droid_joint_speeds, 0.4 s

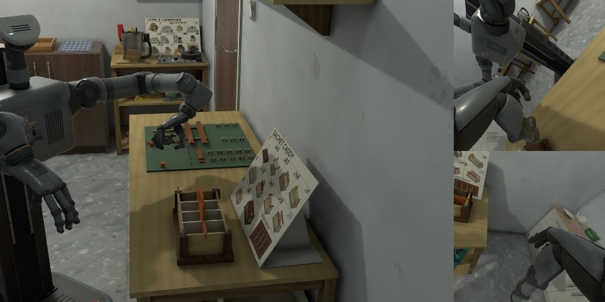R joints 25 65 5 124 62 -98 35, 534 -335 274, 0 0 -100, 100 0 0, 96, tips 17 -13 122, 29 106 123, 6 107 125, -18 107 121. L joints 16 84 -2 115 136 -97 -107, 414 283 176, 19 -30 -93, 77 64 -5, 20, tips 18 -21 107, 26 -71 109, 6 -44 75, -13 -40 67. Torso joints 541. Base. Camera 1363 -1011 879, -44 80 -40, 87 49 2

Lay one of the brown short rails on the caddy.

[0.01, 0.00, 0.00, 0.00, 0.01, -0.01, 0.00, 0.00, 0.000, 0.000, 0.000, 0.000, 0.000, 0.000, 0.000, 0.000, 0.000, 0.000, 0.000, 0.000, -1.48, -0.16, 1.40, 0.26, -0.06, -0.16, -0.07, 0.79, 0.000, 0.000, 0.000, 0.000, 0.000, 0.000, 0.000, 0.000, 0.000, 0.000, 0.000, 0.000, -0.003, 0.000, 0.000, -0.002]
